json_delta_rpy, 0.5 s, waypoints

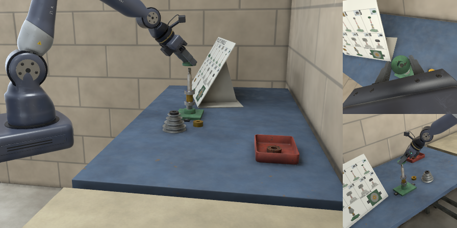R 620 -76 211, 70 -10 -70, -13 -99 1, 50. Base. Camera -175 -1168 382, 53 81 -27, 84 -55 -1

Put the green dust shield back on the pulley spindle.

{"arm": {"position": {"x": 1.5, "y": 0.6, "z": -44.7}, "rotation": {"roll": -0.1, "pitch": -0.1, "yaw": -0.1}, "grip": 0.37}, "base": {"forward": -0.1, "left": -0.2, "turn_left": 0.0}}
